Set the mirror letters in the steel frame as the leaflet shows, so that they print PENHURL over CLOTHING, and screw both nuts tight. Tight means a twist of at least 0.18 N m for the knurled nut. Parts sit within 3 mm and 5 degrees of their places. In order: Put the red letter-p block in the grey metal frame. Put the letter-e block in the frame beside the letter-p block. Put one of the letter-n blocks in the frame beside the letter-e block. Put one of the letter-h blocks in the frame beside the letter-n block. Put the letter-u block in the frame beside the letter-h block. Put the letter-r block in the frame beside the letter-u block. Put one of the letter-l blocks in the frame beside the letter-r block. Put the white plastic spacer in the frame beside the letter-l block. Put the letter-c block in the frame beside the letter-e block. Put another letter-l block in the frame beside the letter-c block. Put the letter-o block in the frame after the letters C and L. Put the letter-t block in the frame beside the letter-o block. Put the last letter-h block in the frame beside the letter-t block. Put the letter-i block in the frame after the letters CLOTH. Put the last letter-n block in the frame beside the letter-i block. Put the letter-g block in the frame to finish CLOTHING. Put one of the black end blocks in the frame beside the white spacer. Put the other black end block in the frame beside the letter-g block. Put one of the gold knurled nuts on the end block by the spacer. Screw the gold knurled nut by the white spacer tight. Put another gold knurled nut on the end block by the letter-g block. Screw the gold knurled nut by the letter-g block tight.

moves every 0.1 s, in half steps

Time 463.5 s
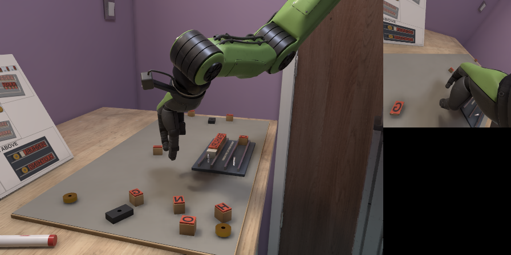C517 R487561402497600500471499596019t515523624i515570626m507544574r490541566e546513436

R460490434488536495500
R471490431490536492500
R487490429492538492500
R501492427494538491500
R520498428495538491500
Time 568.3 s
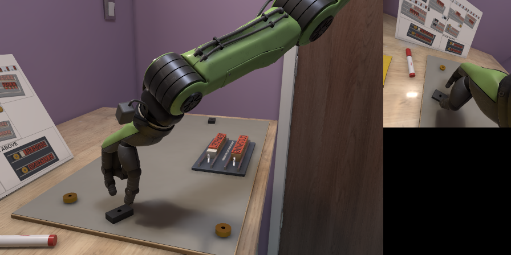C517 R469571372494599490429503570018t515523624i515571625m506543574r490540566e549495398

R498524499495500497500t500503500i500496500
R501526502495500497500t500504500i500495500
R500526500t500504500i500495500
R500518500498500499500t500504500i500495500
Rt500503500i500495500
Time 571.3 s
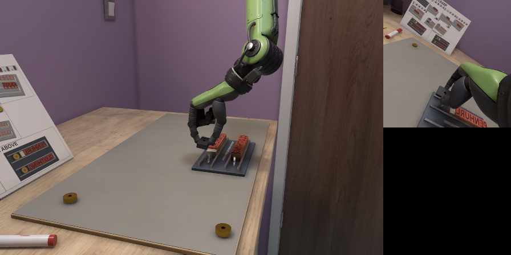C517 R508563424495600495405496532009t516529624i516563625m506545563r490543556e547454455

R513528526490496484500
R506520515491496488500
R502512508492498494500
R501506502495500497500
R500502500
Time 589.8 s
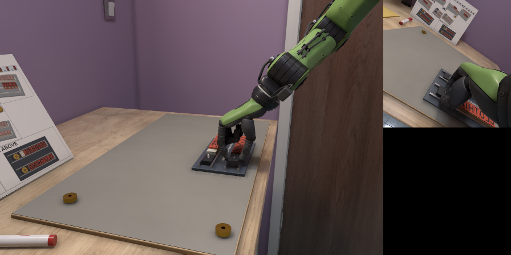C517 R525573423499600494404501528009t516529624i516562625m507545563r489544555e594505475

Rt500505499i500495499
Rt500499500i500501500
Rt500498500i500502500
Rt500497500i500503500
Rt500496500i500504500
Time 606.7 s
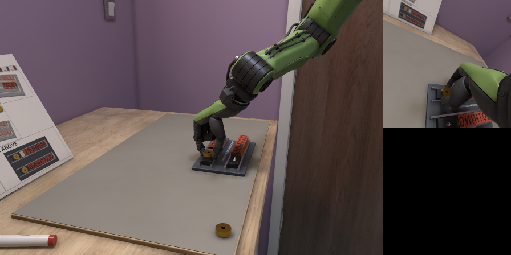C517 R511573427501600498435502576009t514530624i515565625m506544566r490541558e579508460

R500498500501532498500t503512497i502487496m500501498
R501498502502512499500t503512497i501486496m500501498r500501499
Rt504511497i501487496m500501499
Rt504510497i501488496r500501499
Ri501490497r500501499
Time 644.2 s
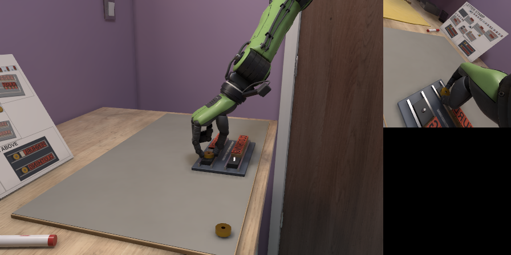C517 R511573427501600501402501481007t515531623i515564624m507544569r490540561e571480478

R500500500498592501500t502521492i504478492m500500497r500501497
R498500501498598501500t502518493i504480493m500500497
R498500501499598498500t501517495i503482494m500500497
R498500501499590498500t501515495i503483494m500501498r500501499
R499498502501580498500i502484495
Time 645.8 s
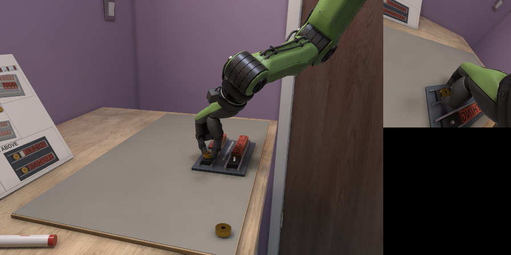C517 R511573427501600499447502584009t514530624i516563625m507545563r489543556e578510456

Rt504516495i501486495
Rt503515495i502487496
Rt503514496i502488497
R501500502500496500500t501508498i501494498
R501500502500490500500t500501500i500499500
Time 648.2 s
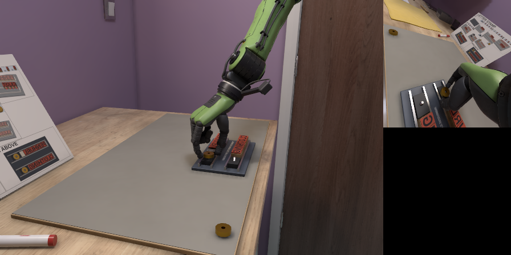C517 R511573428501600502408501462018t515524624i515570625m506543574r490540566e566473479

R499500496498500501500
R498500494t500503500i500498500
Rt500504500i500497500
hold
Rt500503500i500497500
Rt500503500i500497500
Ri500497500
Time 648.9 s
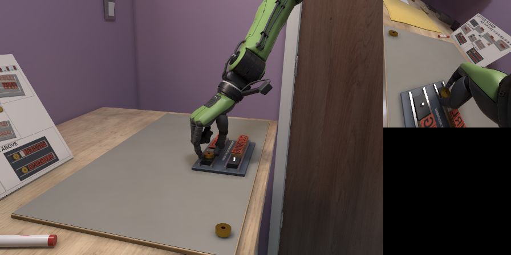C517 R511573427500600501408501462012t515528624i515566625m506543574r490540566e566474479

Rt500499500i500499500
Rt501511497i501490497m500500499r500500499
Rt502523492i503478492m500500497r500500497
Rt504530489i505472489
R500498500500504500500t504528489i505474489m500500497r500500497
R499498498500520500500m500500497r500500497
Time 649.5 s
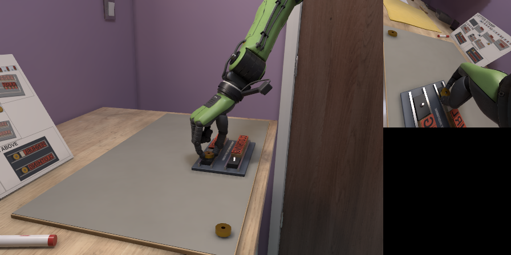C517 R510573427500600501407501464008t515530624i515564624m506543571r490540562e566474479

R499500498500540500500t503526490i505476490m500500497
R499500498498562501500t503524491i504478492m500500497r500500497
R499500496498578501500t503522492i502479493m500500497r500501497
R499500496498590501500m500500497
R498500499499598498500t505521493i501480493m500500497r500501498
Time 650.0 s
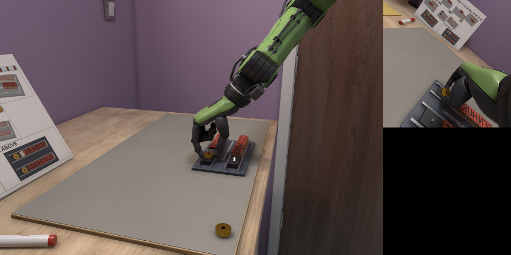C517 R511573427500600499403500526008t513530624i517564625m506543566r490541558e576489474

R498500499499600498500t505519494i501482494m500500497r500501498
R498500499499596496500t506517495i501484495m500501498
R498500501499582496500t507516495i501486495r500501499
R501500502501566498500t507514496i501488496m500501499r500501499
R503500503501540498500t505512497i501489497m500501499
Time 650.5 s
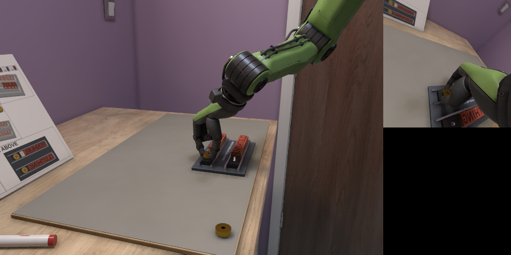C517 R510573426501600498444503583009t514531624i516565625m506545563r490543556e578510457

Rt505513496i501487496
Rt505515495i501485495
hold
Rt503512497i501489497
R502500501500492500500t501504499i501497499
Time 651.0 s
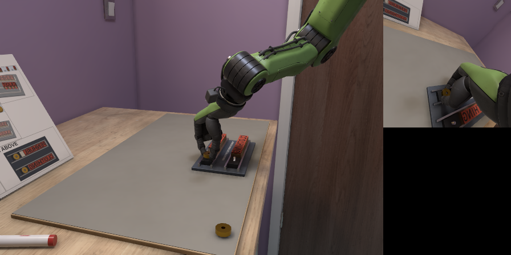C517 R510573426502600498446502584009t515530624i515564625m506545562r490543555e578511456

R505500503500482500500t500499500i501501500
R503500503501458502500t500498500i500502500
R501500502501434502500t499497500i500503500
R500500500501416502500
R500500500501406504500
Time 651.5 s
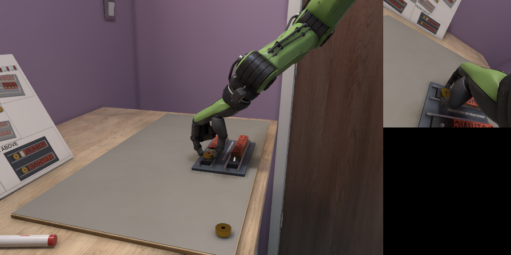C517 R510573427501600500412501547015t515526624i516568625m506545562r490543555e579501466

R499500498501402502500i500500501
R501500498500402500500i500499500
R501498498500408500500t500498500i500499500m500500501r500500501
R501498498499418498500i500501500m500499504r500499503
R501498498500442500500m500498507r500499505
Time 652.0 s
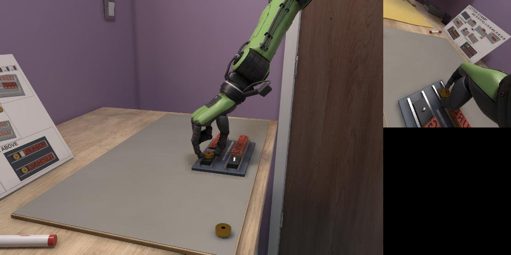C517 R510573427501600501404501471016t514525624i516568625m506544565r490542557e569477478

R501498498500466500500m500498507r500499505
R499498498498486501500t501499500m500500506r500499506
Rm500500502r500499505
R500500500i499501500m500500502r500499504
Rm500500502
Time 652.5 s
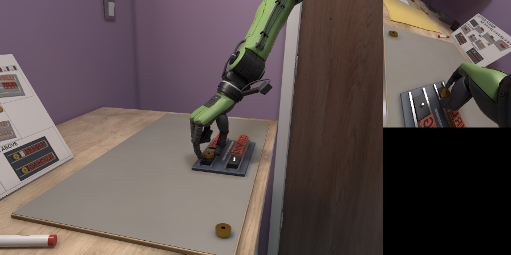C517 R510573427500600501408501462017t515524624i516569625m506543571r490541565e566474479

R500500500500500500500
Rm500501502r500500501
R501500502t500503501i500496500
Rt500504501i500495500
Rt500504500i500495500
R502498499t500503499i500496499
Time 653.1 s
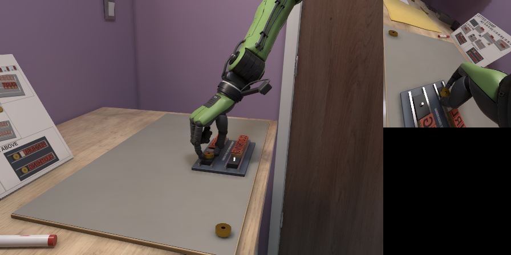C517 R510573427501600501408501462012t515528625i515566626m507544574r490540566e566474479

Rt501512497i502488497m500500498r500500498
Rt501517495i503483495m500500497r500500497
R500500500500504500500t501515496m500500497
R502500499500520500500m500500497r500500497
R501500498501540502500i501486495m500500497r500500497
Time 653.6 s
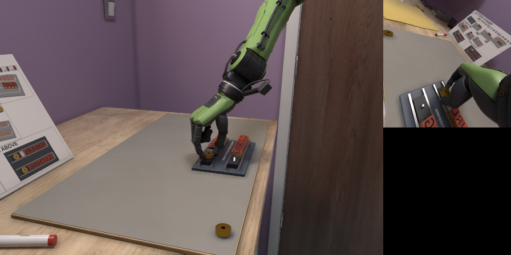C517 R510573427501600501404501470009t514530624i516564625m507544570r490540562e567474478

R499500498501562502500t502513497i501487496m500500497
R500500500499578502500t504514496i501486496m500500497r500500497
R500500500498590501500t507515496m500500497
R499500498498596499500m500500497r500501497
R499500496499598498500t509513496i502488496m500500497
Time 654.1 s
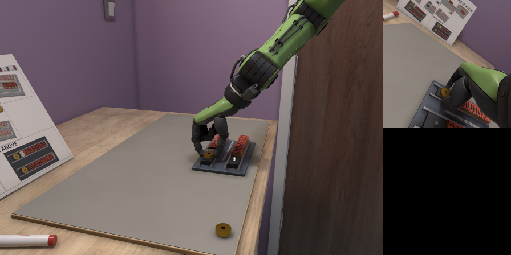C517 R511573427500600499410501543008t511530624i515564625m507544565r490541558e578494471

R498500499499596496500t508511497i501489497m500500497r500501498
R498498501501584498500t509510497i501490497m500501498r500501498
R501498502501566498500
R501498502501538498500t510511497r500501499
Rt510512497
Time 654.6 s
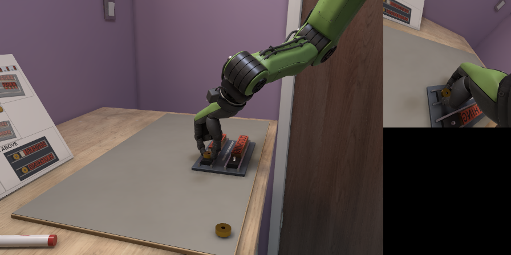C517 R510573427501600498446502584009t516530624i516564625m507545563r490543556e578510456

R502500501t509514496i500488496
Rt502513496i501486496
Rt501510497i501489497
R505500505500494500500t500503499i501496499
R507500504500482500500t500499500i500501500
R505500505501458502500t500498500i500502500
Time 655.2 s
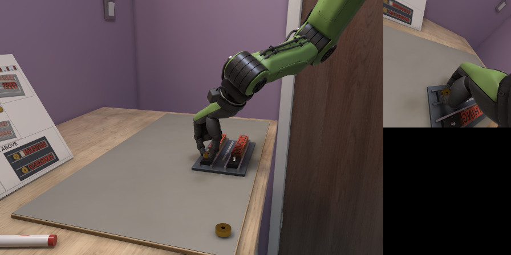C517 R510573427501600498442502581010t519530624i516565625m507545563r490543556e578510457

R503500505501434502500t500496500i500503500
R503500503501414502500
R501502502502404501500
R499502498502400501500t499499500m500500501
R499500498502400499500t498499500i500501500m500499505r500498505
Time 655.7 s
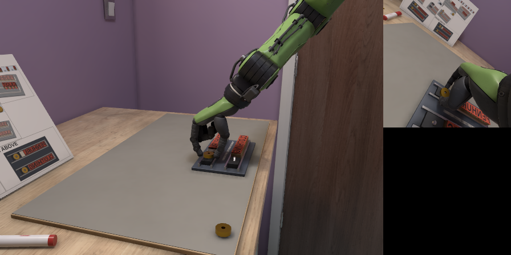C517 R510573427500600501403500523015t519526624i516568625m507545563r490543556e577491473

R501498498500406500500t497498501m500498507r500499505
R501498498499418498500i499501500m500499507r500499505
R502498499499442498500i499501500m499500506r500499505
R502500499499466498500t499499500m499500502r500499505
Rm500500502
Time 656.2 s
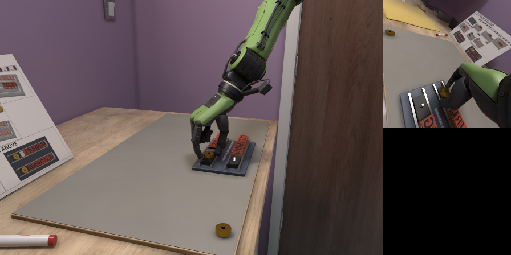C517 R511573427501600501407501463017t516524625i515570625m506543572r490540564e566474479

R500500500500496500500m500500502r500500502
hold
hold
hold
R498500499498500501500t500504500i500496500
Rt500505500i500495500
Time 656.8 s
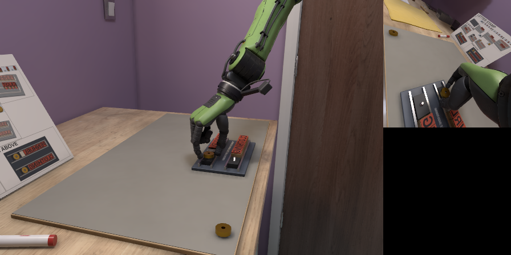C517 R510573427500600501408501462017t515524624i515569625m506543574r490540566e566473479

R499498498t500505500i500495500
hold
Rt501511497i502489497m500500498r500500498
Rt501519494i503482494m500500497r500500497
R502500499500504500500m500500497
R501500498500520500500i502483494m500500497r500500497
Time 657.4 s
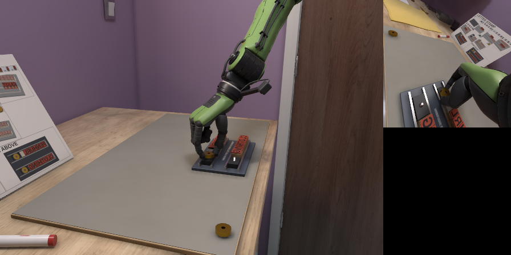C517 R510573427501600501407501463008t516530624i516564625m506543571r490540563e566474479

R499500498500540500500m500500497r500500497
R499500498501562502500t502516495i502484495m500500497
R499500498501578502500i503485495m500500497r500500497
R500500500498590501500t506515496i502487496m500500497
R499500502498596499500t509514496i501488496m500500497r500501497
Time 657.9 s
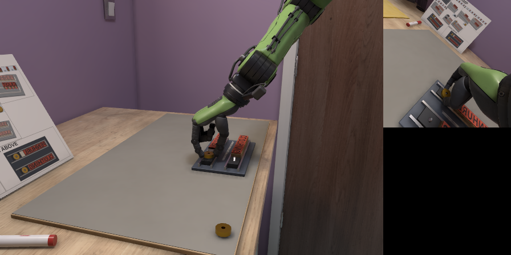C517 R510573427500600499402500518008t508530623i517563625m506544567r490540559e576489474

R499500502499598498500t512513497m500500497
R501500502501596496500t514513497i500489497r500501498
R497498497499582498500t514512497m500501498r500501499
R496496493501566498500i501490497
R497498495501538498500t512510498m500501499r500501499
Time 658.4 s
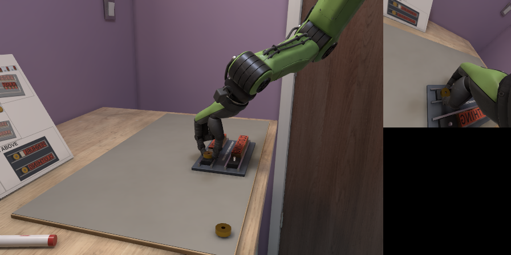C517 R511573427501600498437503578009t511530624i515564625m506544563r490542556e578510457

Rt509510498i501489497
Rt507509498
R501498504500500500500t506510498
Rt504508498i501491498
R501500502500494500500t501503499i500497499
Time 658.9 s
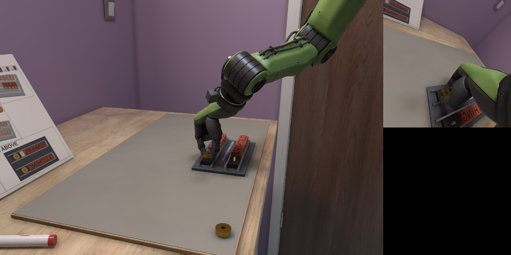C517 R510573427502600498446502584010t516529624i515565625m506545563r490543556e578511456

R502500501500482500500t499500500i500501500
R502500501501458502500t499498500i500503500
R501500502501434502500t499497500i500504500
R501500502501416504500t499497500i500504500
R500500500501406504500i500502500
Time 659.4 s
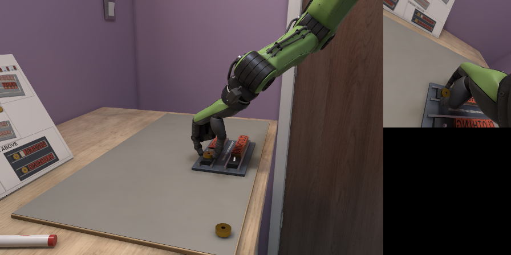C517 R510573427501600499420502561015t516527624i515569625m506545563r490543556e579501466

R500500500501402502500t500498500m500500501r500500501
R499500498502402499500m500499505r500498505
R501500498502408499500m500499506r500499505
R501498498499420498500m500500506r500498506
R500498500499444498500t499499500m500500503r500499505
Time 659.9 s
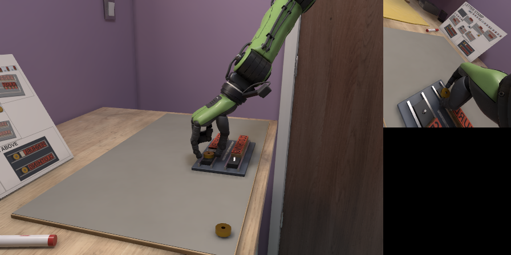C517 R510573427500600501403500476017t516525624i515570625m507544568r490541561e569478478

R500498500498468499500m500500502r500499504
R500500500498486501500m500500502r500500503
Rm500500502
R502498499500500500500m500500502
Rm500500502
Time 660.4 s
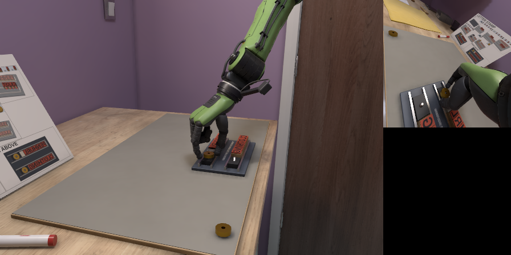C517 R510573427500600501408501462018t515524624i515570625m507543571r490540566e566473479

Rm500500502
Rm500500502
hold
R502500501t500504500i500495500
R502500501502502499500t500505500
Ri500494500
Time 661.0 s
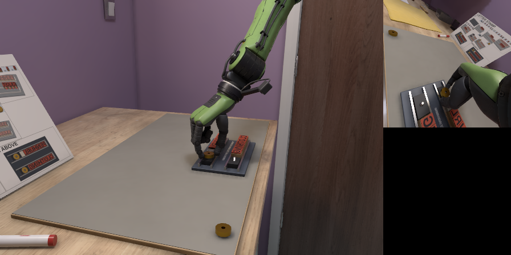C517 R511573427501600501407501463013t515528624i515567626m507543574r490540566e565473479

Rt500501500i500498500
Rt500505499i501492498m500500499r500500499
R500500500t501511497i502486496m500500497r500500497
R500500500500502500500t501506498i502491497
R500500500500518500500t501507498i502490497m500500497r500500497
R501500498501540502500m500500497r500500497
